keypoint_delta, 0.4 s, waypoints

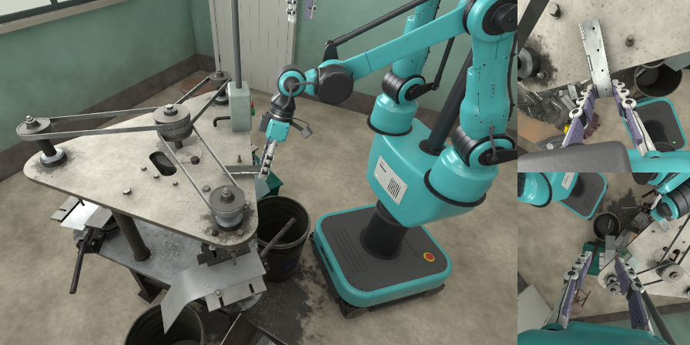R 114 217 870, 0 100 0, -83 0 -56, 46. L 12 555 615, -25 95 -19, -2 19 98, 31. Camera 1458, 0 68 73, 100 0 0

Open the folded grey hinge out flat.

R501500500 L524449496461483508457492527
